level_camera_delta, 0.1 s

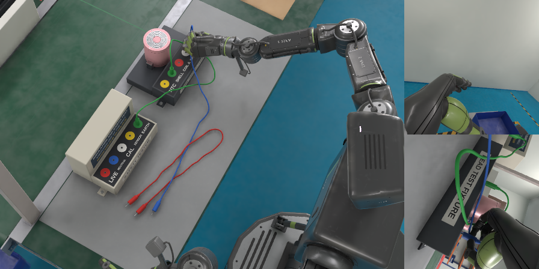R 16 1466 1039, -46 31 83, -87 4 -50, 0, tips 18 36 106, 18 56 109, 7 45 62, -10 43 56, -22 42 51. L -178 1081 177, -80 51 31, 41 8 91, 96, tips 15 12 123, 21 -106 124, 4 -106 125, -13 -107 122, -28 -104 102. Base. Camera 1546, 3 90 43, 100 -3 0

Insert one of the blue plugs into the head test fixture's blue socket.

R504514500500500499501t504525481i506475480m500500501r500500500l500500500 L500500499 B500500500
